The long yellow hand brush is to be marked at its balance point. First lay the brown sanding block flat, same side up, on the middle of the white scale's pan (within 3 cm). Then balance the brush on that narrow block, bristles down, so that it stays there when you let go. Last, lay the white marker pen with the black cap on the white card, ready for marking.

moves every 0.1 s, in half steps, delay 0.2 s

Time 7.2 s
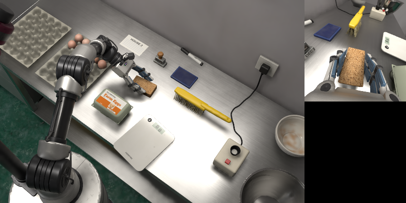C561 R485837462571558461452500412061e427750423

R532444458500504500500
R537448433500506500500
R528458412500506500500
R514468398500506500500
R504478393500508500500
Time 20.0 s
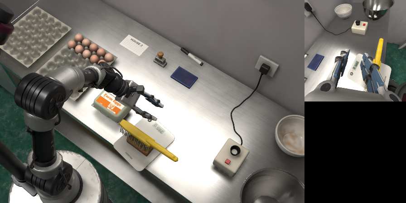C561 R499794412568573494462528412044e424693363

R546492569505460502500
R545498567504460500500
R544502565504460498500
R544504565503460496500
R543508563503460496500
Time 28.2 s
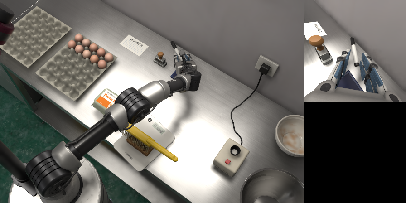C561 R528838497490557582599500512033e478766397

R480500492497494499500
R484498495
R488500495498496501500
R495500498
R498500501
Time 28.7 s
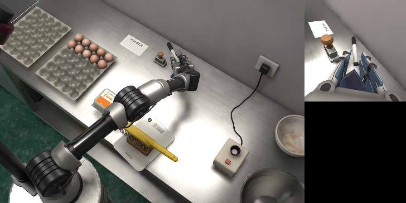C561 R524838495486559580599500517033e477762397

hold
hold
hold
R502500508502500499500
R503500519
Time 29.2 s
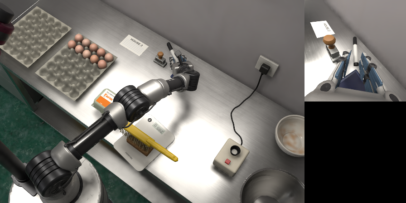C561 R524838495486559580598500517033e477763397

R499502532503500501500
R494502540505500502500
R489502542507500501500
R487500539
R489500526504500500500
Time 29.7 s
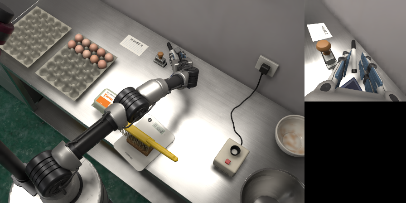C561 R523838503485556582598500518033e476771400

R494500514503500501500
R498500505
hold
hold
R500500500500500500467
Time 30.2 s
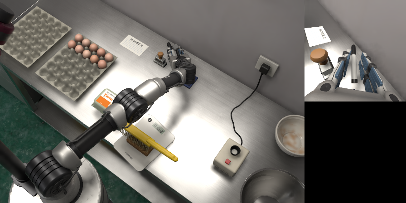C561 R521838507485555582598500518033e475774401

hold
hold
hold
hold
hold
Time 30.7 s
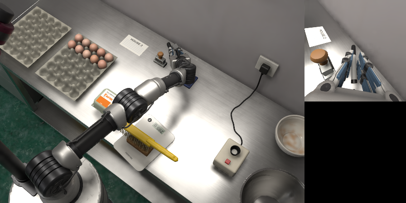C561 R521838507485555582598500518017e475774401

hold
hold
R500484500
R498462501
R493432504500498500500
R482416505500496500500
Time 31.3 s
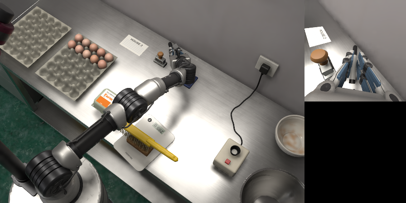C561 R521836507485554583598500518016e475771401

R461412512500492500500
R435418519500490500500
R412438526500488500500
R402462529500488500500
R394490531500486500500
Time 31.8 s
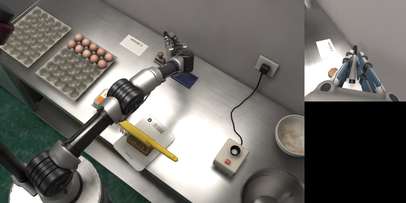C561 R509815511480554582597500524016e469753402

R394510531500486500500
R402536529500488500500
R410556527500488500500
R427568521500490500500
R440570516501490502500
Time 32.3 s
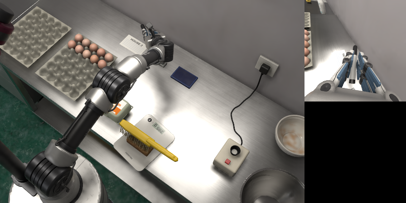C561 R485818518472555579594499534016e459748408

R458556511
R472542508500496500500
R487520505
R496508502
hold
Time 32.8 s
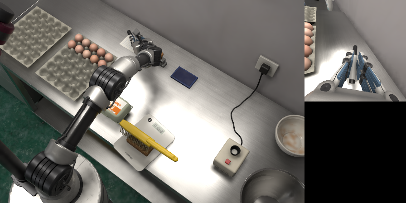C561 R473832522467554577592500539016e456755412

hold
R502512499
R502524499
R502530499
R500522500
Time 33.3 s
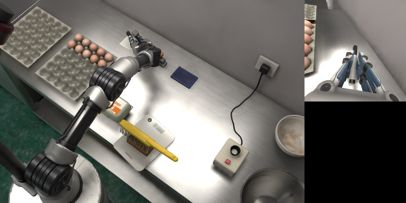C561 R473835521467554577592500539016e457757413

R500514500
R500508500500500500523
hold
hold
hold
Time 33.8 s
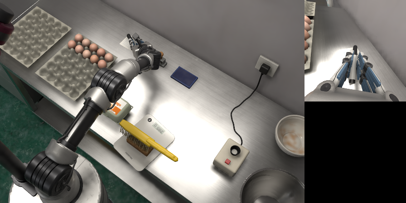C561 R473838521467554577592500540025e457759413

hold
hold
hold
hold
R500484500
R497468499500500500540
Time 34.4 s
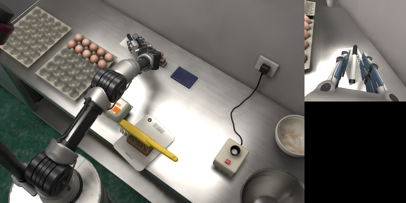C561 R473838521467554577592500539039e457759413

R496448493500500500540
R494438485500500500540
R491424475500500500540
R487420466500500500540
R487424464500500500540
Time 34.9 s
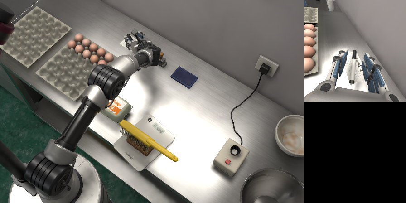C561 R472823518467554577592500539065e455747410

R489436467498500501540
R491454475498500501540
R493468483498500501534
R495484491500498500500
hold
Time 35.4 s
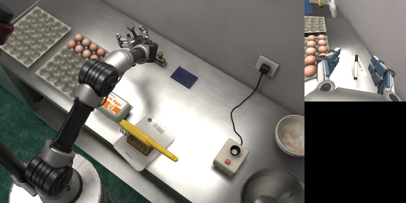C561 R469810511468554577592500538104e452731403

hold
R500500500
hold
hold
hold
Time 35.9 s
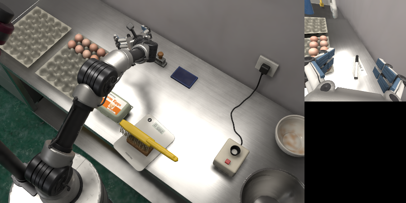C561 R469809511467554577592500539120e452731403

hold
hold
hold
hold
hold
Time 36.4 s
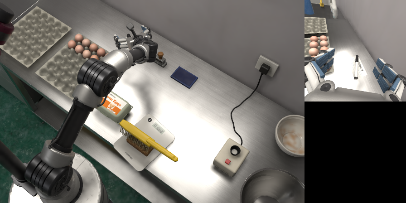C561 R469809511467554577592500539120e452731403

done
